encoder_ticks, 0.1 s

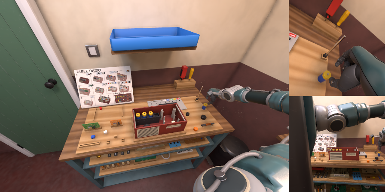R joints 39 103 -75 77 87 -13 27, 382 -731 112, 15 -11 -98, 79 -58 18, 19, tips 15 23 124, 15 70 125, 6 43 74, -10 40 66, -22 39 59. Torso joints 717. Base. Head -31 40. Camera 124 -51 629, 66 -39 -64, -51 -86 0
2490,3220,1200,2927,3035,1904,2358,19,15,23,124,15,70,125,6,43,74,-10,40,66,-22,39,59,717,0,0,2048,1701,2501

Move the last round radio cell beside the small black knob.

2485,3209,1191,2913,3031,1918,2360,19,15,23,124,15,70,125,6,44,74,-10,40,65,-21,39,59,717,0,0,2048,1701,2501
